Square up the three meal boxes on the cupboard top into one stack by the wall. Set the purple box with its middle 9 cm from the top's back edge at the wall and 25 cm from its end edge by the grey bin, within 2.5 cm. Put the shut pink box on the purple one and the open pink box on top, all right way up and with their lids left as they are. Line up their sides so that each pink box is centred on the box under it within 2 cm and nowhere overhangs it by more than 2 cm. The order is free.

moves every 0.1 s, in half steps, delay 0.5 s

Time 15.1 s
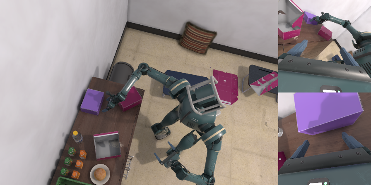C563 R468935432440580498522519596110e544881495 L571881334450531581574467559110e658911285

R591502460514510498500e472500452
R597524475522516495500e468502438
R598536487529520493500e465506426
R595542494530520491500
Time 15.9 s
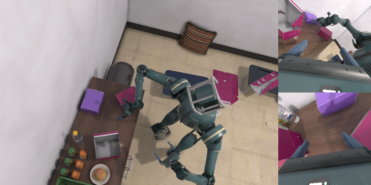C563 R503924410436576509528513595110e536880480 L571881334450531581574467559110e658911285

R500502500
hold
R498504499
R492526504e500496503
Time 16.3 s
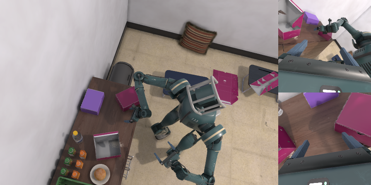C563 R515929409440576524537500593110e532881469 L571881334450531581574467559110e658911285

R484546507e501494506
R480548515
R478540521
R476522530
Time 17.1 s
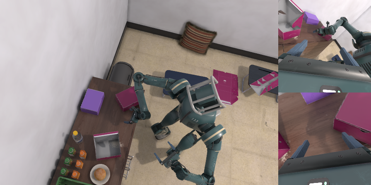C563 R512938411440576525537498593110e533882471 L571881334450531581574467559110e658911285

R467500541
R469500542
R471500543
R473500543
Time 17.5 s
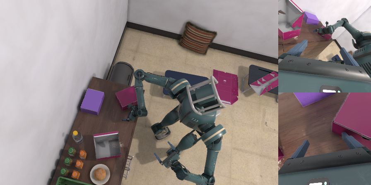C563 R506940420440576525537498593110e535881480 L571881334450531581574467559110e658911285

R476500542
R479500542
R483498543
R484498546
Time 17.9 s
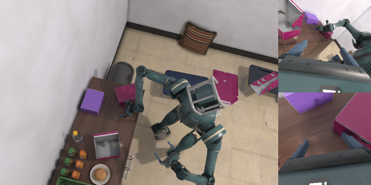C563 R500940428440576525537498593110e539880488 L571881334450531581574467559110e658911285

R485500544
R483502543
R485500544
R486500543
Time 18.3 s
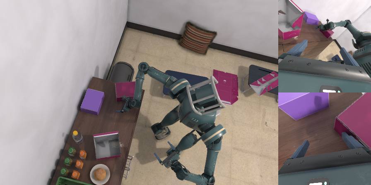C563 R495940438440576525537498593110e544879496 L571881334450531581574467559110e658911285

R487500538
R491500524
hold
hold
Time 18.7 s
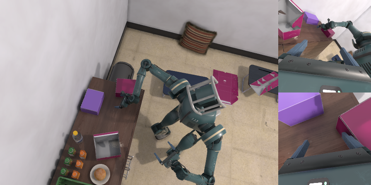C563 R491940448441576525537498593110e549879502 L571881334450531581574467559110e658911285

hold
R497482485
R494460472
R496434476
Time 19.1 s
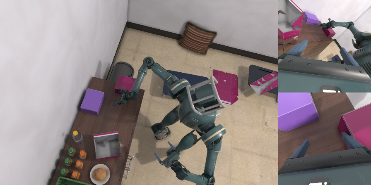C563 R489940454441576525537498593110e553878506 L571881334450531581574467559110e658911285

R499418494497500500500
R505424517488496498500
R508438532479492494500
R512460546473488491500
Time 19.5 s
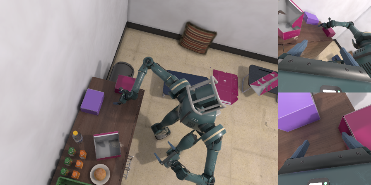C563 R489936451441576526537498593110e551878504 L571881334450531581574467559110e658911285

R514482550469486491500
R516492554466486491500
R514492553468486489500e586510543
R514492553468484489500e578514534
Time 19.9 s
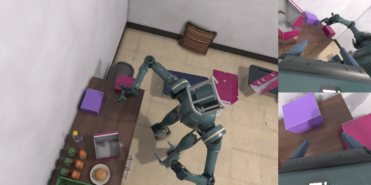C563 R489920453442579518534504594110e557875510 L571881334450531581574467559110e658911285

R515492551468484489500e567516525
R516490554466486491500e563516520
R516490554466486491500e553520514
R516490554468486489500
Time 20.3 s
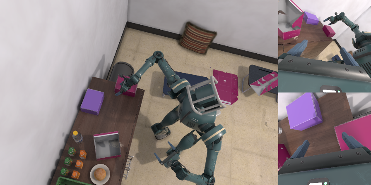C563 R493917464447584492526525594110e575876521 L571881334450531581574467559110e658911285

R516490554468484489500
R517486552466484491500
R519486553466484491500
R519488553468486492500
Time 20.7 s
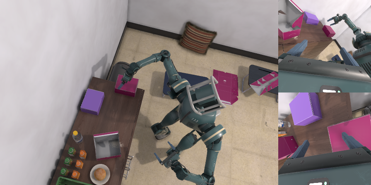C563 R496915476455583466518546587110e589879526 L571881334450531581574467559110e658911285

R519490553468486492500
R521496553468488492500
R523504552465490495500e493516497
R527516550463494498500e498528496
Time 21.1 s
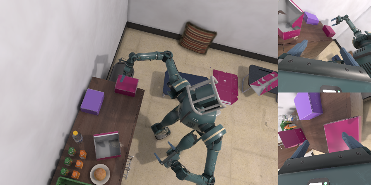C563 R501912489467572439513567573110e593883527 L571881334450531581574467559110e658911285

R529528547463498501500
R534542540465504505500
R538556533467510509500
R538566523470516512500
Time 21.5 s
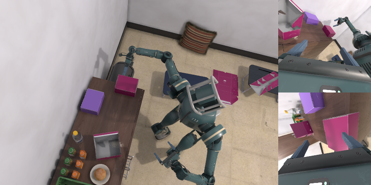C563 R505912499475558422511581557110e592885526 L571881334450531581574467559110e658911285

R537572517472520513500e551570485
R537574514472518513500e542574477
R534574512473516511500e524572473
R517562504474506507500
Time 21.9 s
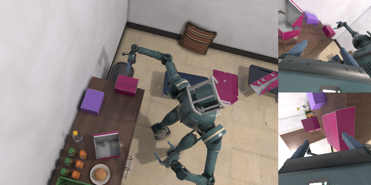C563 R512920508471534411508594533110e596893525 L571881334450531581574467559110e658911285

R507548495475498503500
R499524494484496500500
R500508497
R500500500
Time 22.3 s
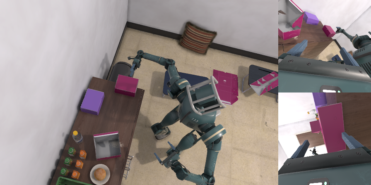C563 R520936511457512410502599512110e604908521 L571881334450531581574467559110e658911285

hold
R498500499500500500500
R494500482
R488502467
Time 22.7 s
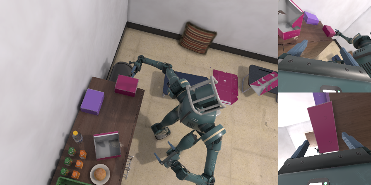C563 R521943510458500409500600500110e599915517 L571881334450531581574467559110e658911285

R484502462
R483502463
R483502463
R485500465
R485500467
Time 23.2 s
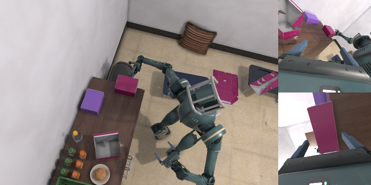C563 R520943508458500409500600500110e600915517 L571881334450531581574467559110e658911285

R487500472
R492500481
hold
hold
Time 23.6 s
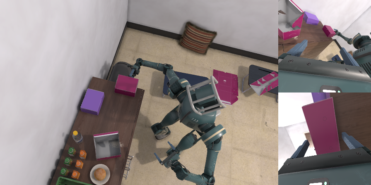C563 R516943500458500409500600500110e601917516 L571881334450531581574467559110e658911285

hold
R500500500500500500474
hold
hold
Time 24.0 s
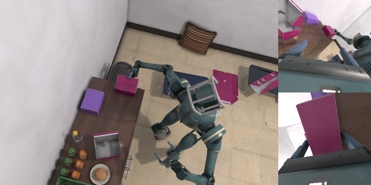C563 R514943495458500409500600500110e602918515 L571881334450531581574467559110e658911285

hold
hold
R500498500500500500496
hold
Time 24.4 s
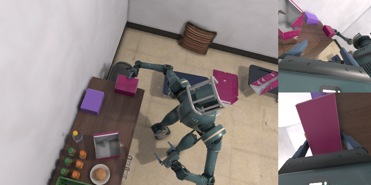C563 R514943495458500409500600500095e602918515 L571881334450531581574467559110e658911285

hold
hold
R500470500
R497440500500502500500
R483424492500510500500
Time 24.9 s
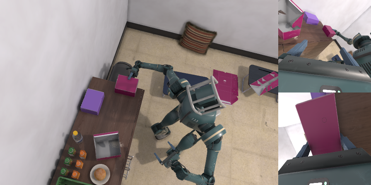C563 R514943495458500409500600500086e602918515 L571881334450531581574467559110e658911285

R465426482498520499500e529488508
R448432476500530497500e529496503
R437438473500536497500
R436442471498538496500
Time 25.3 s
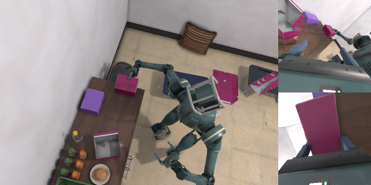C563 R514937495457500410500600500086e604915517 L571881334450531581574467559110e658911285

R436446471498538496500
R437446473501538496500
R436444471501538496500
R437448473501538496500
